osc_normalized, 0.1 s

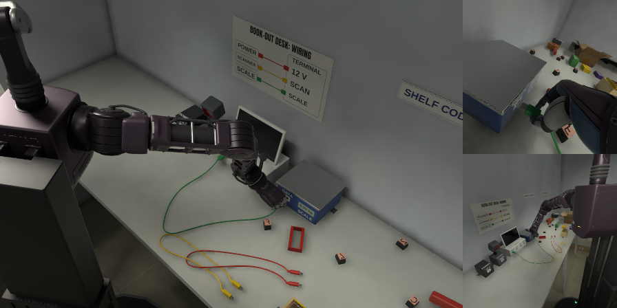R 331 -569 46, 26 -23 -94, -55 -84 5, 4, tips 13 28 104, 13 52 105, 6 38 53, -8 36 47, -18 35 43. Base. Camera -633 -558 1139, 73 12 -68, 17 -99 1

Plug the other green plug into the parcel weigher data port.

[0.005, 0.000, 0.004, -0.002, -0.004, -0.018, 1.00, 0.000, 0.000, 0.000, 0.000, 0.000, 0.000, 0.000, 0.000, 0.000, 0.000, 0.000, 0.000, 0.000, 0.000, 0.000, 0.000, 0.000, 0.000]
